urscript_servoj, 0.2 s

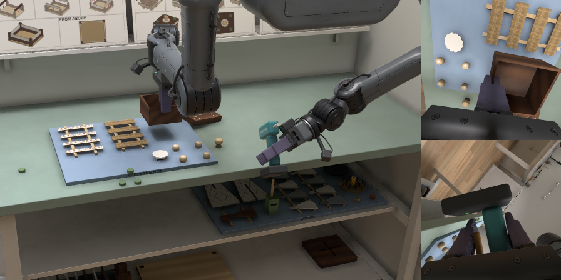R joints 4 43 -75 102 -24 8 45, 118 21 878, -14 91 -40, -78 15 61, 51. L joints 2 -4 0 96 -23 -98 -67, 439 192 901, 0 -1 -100, 100 0 0, 3. Torso joints 665. Base. Camera -1166 676 1630, 83 -33 -44, -35 -94 4
servoj([0.0780, 0.7474, -1.3040, 1.7846, -0.4231, 0.1466, 0.7768]) # right
rq_move(115) # right
servoj([0.0333, -0.0628, -0.0051, 1.6737, -0.3958, -1.7162, -1.1749]) # left
rq_move(247) # left
set_torso([0.665])
set_base([0.000, 0.000, 0.0000])

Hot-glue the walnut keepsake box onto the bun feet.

servoj([0.0775, 0.7476, -1.3035, 1.7858, -0.4234, 0.1461, 0.7785]) # right
rq_move(119) # right
servoj([0.0199, -0.0571, -0.0152, 1.6882, -0.3953, -1.7131, -1.1664]) # left
rq_move(255) # left
